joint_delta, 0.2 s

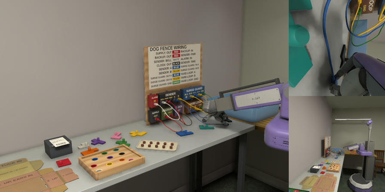R joints 18 71 112 -59 -73 42, 527 -340 17, -61 -38 -70, 54 -84 -1, 0, tips 15 39 121, 16 62 122, 7 33 76, -8 29 68, -17 31 59. Torso joints 686. Base. Camera -140 1327 626, 62 -75 -22, -77 -63 -3

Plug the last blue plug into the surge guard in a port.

R503522491503498474501t501507497i501495499m500500497r500500498l501500501
